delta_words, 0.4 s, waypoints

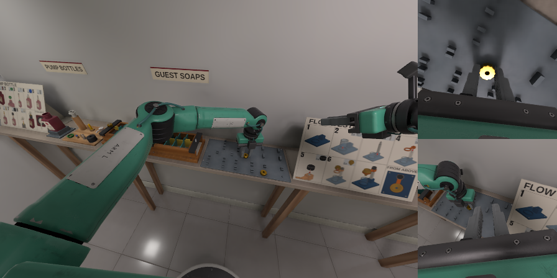R 357 228 349, -29 57 77, 94 0 35, 18. L 183 508 479, 0 100 0, 100 0 7, 25. Base. Camera 1351, 0 65 76, 100 0 0

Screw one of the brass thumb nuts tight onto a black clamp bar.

R right 0 L up 19 away 1 tipaway 0 close 25 B500500500
